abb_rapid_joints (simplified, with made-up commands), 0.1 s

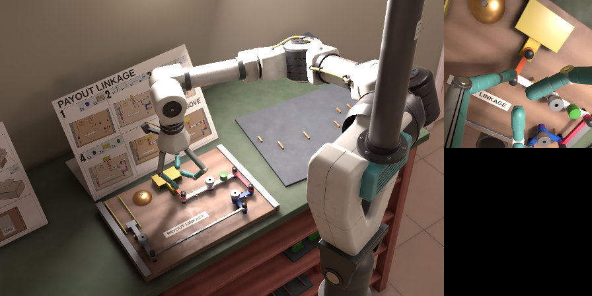R joints 68 24 -77 82 -111 91 -17, 534 -14 82, 0 0 -100, -29 -96 -1, 14, tips 0 -8 203, 14 8 146, -13 8 146. Torso joints 471. Base. Camera -389 808 1395, 49 -53 -70, -76 -65 -4
MoveAbsJ [68.2,23.7,-77.2,82.4,-110.6,90.5,-17.0], v10, fine, tool0;
g_MoveTo 13.6;
Set_thumb [0.0,-8.2,203.4];
Set_index [13.7,8.1,146.4];
Set_middle [-13.4,8.0,145.7];
Set_torso [470.7];
Set_base [0.0,0.0,0.0];

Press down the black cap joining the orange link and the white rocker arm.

MoveAbsJ [67.2,23.9,-77.4,84.5,-111.2,90.5,-15.1], v100, fine, tool0;
g_MoveTo 8.6;
Set_thumb [0.0,-0.2,199.4];
Set_index [13.7,8.2,146.3];
Set_middle [-13.7,8.3,146.3];
